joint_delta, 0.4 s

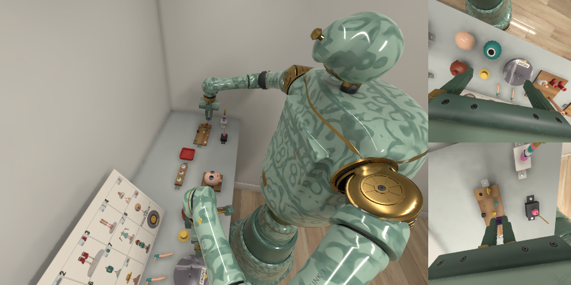R joints 8 64 -13 93 95 -102 -42, 364 -506 971, 1 -1 -100, -99 14 -1, 12. L joints 64 44 -83 115 100 -106 103, 371 178 1006, -1 0 -100, 0 100 0, 110. Torso joints 474. Base. Camera 359 430 1675, -3 -72 -70, -100 -1 5

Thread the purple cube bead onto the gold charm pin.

R155588739712518573588488 L500500500500500499501500 B500500500
